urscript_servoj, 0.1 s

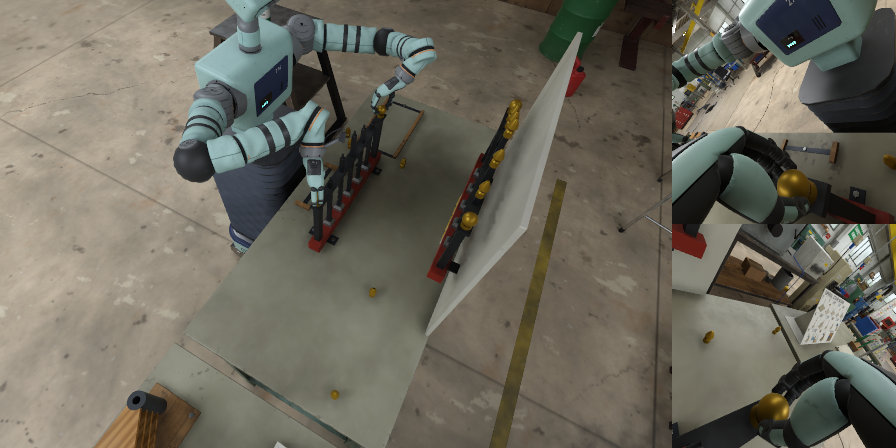R joints 100 80 -76 122 131 -139 173, 446 -302 257, 0 1 -100, 49 -87 0, 24, tips 13 22 105, 20 58 105, 5 58 105. L joints 79 49 -42 89 163 -124 -19, 445 119 256, 0 0 -100, 58 81 0, 25, tips 13 -21 105, 20 -58 106, 5 -58 105. Torso joints 265. Base. Camera 744 -801 1015, -23 49 -84, 88 48 4
servoj([1.7384, 1.3974, -1.3224, 2.1299, 2.2794, -2.4268, 3.0128]) # right
rq_move(179) # right
set_thumb([0.013, 0.022, 0.105]) # right
set_index([0.020, 0.058, 0.105]) # right
set_middle([0.005, 0.058, 0.105]) # right
servoj([1.3747, 0.8569, -0.7327, 1.5480, 2.8402, -2.1598, -0.3382]) # left
rq_move(176) # left
set_thumb([0.013, -0.021, 0.105]) # left
set_index([0.020, -0.058, 0.106]) # left
set_middle([0.005, -0.058, 0.105]) # left
set_torso([0.265])
set_base([0.000, 0.000, 0.0000])

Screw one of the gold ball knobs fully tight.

servoj([1.7287, 1.3999, -1.3154, 2.1328, 2.2675, -2.4187, 2.9983]) # right
rq_move(221) # right
set_thumb([0.014, 0.022, 0.105]) # right
set_index([0.020, 0.058, 0.104]) # right
set_middle([0.005, 0.059, 0.105]) # right
servoj([1.3723, 0.8597, -0.7311, 1.5503, 2.8357, -2.1546, -0.3350]) # left
rq_move(218) # left
set_thumb([0.013, -0.020, 0.105]) # left
set_index([0.020, -0.059, 0.106]) # left
set_middle([0.006, -0.058, 0.105]) # left
